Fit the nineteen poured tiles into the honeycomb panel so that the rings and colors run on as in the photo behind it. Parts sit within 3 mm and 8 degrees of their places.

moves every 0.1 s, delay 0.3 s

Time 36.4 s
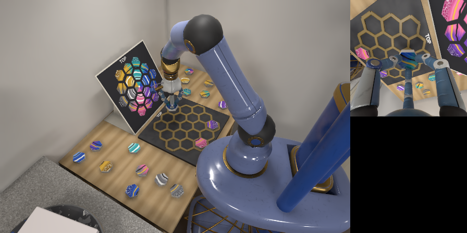C547 R493690451500600500493500600034t500475647i521512647m477513647e515576391

B515489500
B509493500
hold
hold
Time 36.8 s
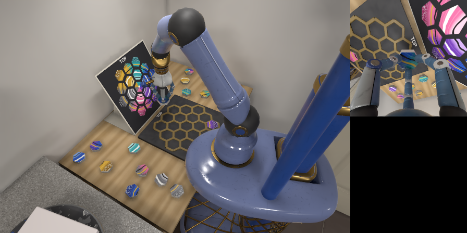C547 R485690459500600500493500600034t500475647i521512647m477513647e507576399

hold
hold
hold
hold
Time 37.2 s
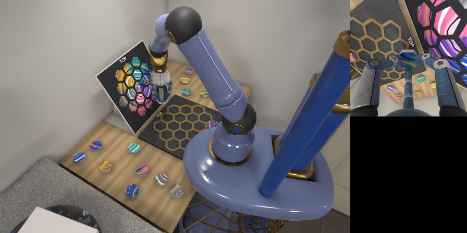C547 R485689459500600500493500600034t500475647i521512647m477513647e507576400

R500496500
R501479500500498500500
R504463501500495500500
R509469502500488500500
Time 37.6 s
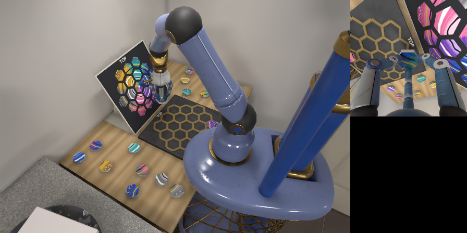C547 R485689459500600500493500600034t500475647i521512647m477513647e507575400

R513487504500481500500
R518499505500473500500
R524500506500466500500
R528499507500461500500
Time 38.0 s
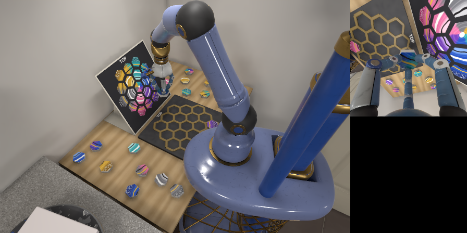C547 R488678460500600500477500597034t500475647i521512647m477513647e515570397

R529499508500459500500
R529500507500457500500
R529500507500457500500
R527500506500460500500
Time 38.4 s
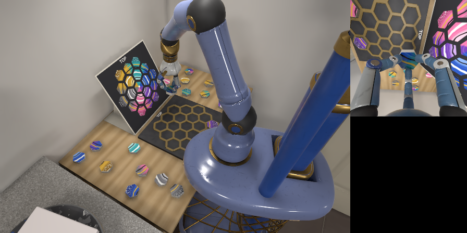C547 R499679463500600500431500572034t500475647i521512647m477513647e522568401

R523504506500466500500
R516526504500476500500
R509551503500486500500
R506565502501491500500
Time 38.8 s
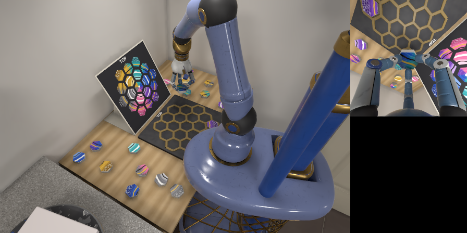C547 R510679465500600500403500523034t500475647i521512647m477513647e529566404

R506563501501492500500
R506542500501493500500
R504520500501495500500
R501507500
